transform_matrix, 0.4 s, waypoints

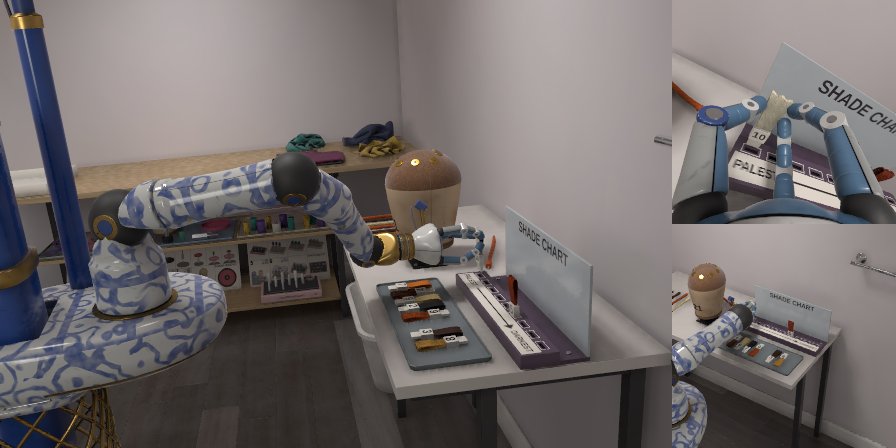R 793 47 118, 100 -8 -3, -8 -100 -3, 21, tips 0 -31 147, 10 7 146, -11 6 147. Camera 229 -1185 578, 19 94 -29, 97 -22 -8
matrix: 0.030 -0.083 0.996 0.793 -0.029 -0.996 -0.082 0.047 0.999 -0.026 -0.032 0.118; gripper: 0.021; thumb: 0.000 -0.031 0.147; index: 0.010 0.007 0.146; middle: -0.011 0.006 0.147

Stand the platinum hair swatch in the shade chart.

matrix: 0.029 -0.084 0.996 0.792 -0.029 -0.996 -0.083 0.045 0.999 -0.027 -0.032 0.118; gripper: 0.006; thumb: 0.000 -0.025 0.146; index: 0.010 0.003 0.145; middle: -0.012 0.005 0.147
